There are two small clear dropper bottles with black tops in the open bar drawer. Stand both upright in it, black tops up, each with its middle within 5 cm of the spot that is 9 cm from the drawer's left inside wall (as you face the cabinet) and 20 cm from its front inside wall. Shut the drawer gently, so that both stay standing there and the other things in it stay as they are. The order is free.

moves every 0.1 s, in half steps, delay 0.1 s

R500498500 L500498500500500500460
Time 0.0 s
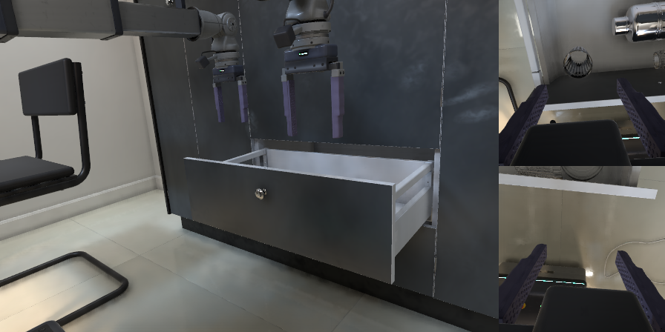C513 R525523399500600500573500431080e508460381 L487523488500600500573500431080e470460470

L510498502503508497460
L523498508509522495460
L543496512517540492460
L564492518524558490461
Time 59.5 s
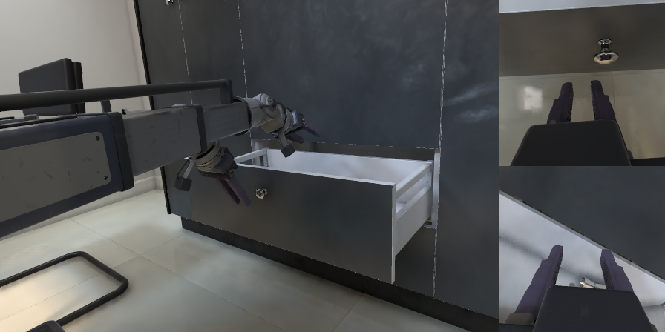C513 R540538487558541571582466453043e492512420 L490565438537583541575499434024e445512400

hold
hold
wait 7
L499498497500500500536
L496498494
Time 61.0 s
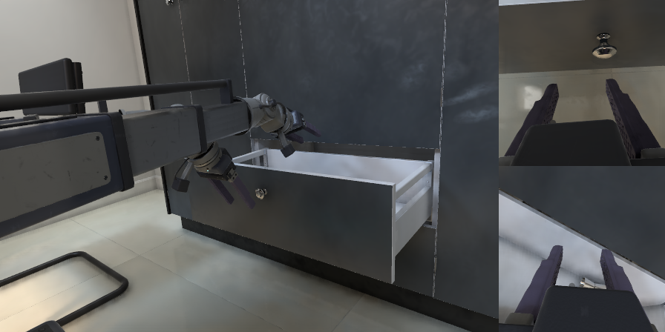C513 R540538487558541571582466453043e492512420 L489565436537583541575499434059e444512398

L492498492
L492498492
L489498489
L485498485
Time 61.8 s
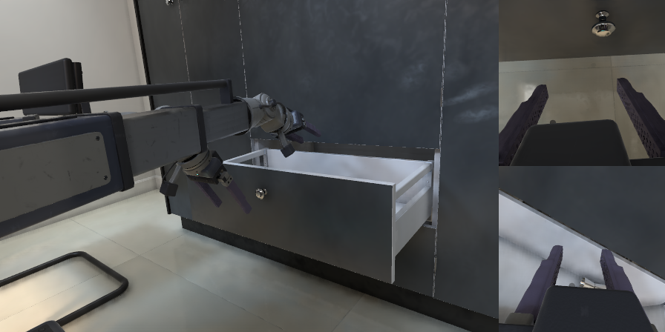C513 R540538487558541571582466453043e492512420 L484565431537583541575499434080e439512394

L483498480
L483498480
L484498482
L487500484
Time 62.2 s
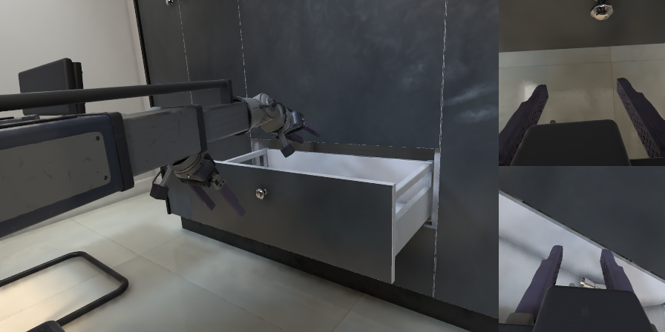C513 R540538487558541571582466453043e492512420 L481565427537583541575499434080e435512390

L490498483
L490498483
L490498483
L490500483
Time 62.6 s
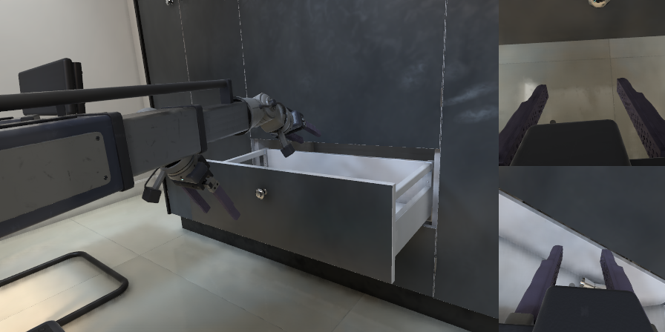C513 R540538487558541571582466453043e492512420 L478565424537583541575499434080e432512387

L492500483
L493498486
L495498491500500500500
hold
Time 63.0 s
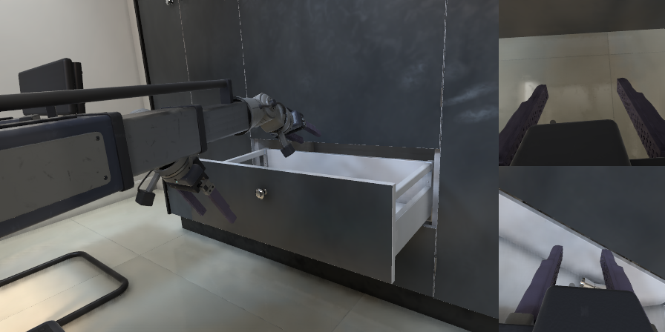C513 R540538487558541571582466453043e492512420 L476565421537583541575499434080e430512385

hold
hold
R510496481499502497536 L500498500500500500464
R524494458500504496500
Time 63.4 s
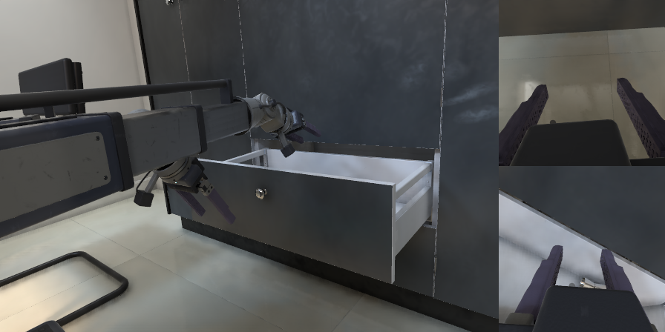C513 R540538486558541570581466453043e492512420 L476565420537583541575499434080e430512384

R540490430499506493500
R553486412498508490500
R558484399498510488500
R560484393497512488500 L504498502
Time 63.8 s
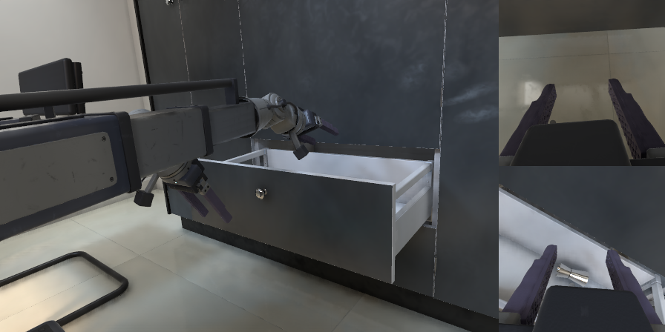C513 R549537471563538567577461450061e495512410 L476565420537583541575499434056e430512384

R560486395497512488500 L520498515
R559486397497512488500 L543498531502502501500
R560486393496514490500 L572496555503502499500
R559486392496514490500 L589494566503504499500
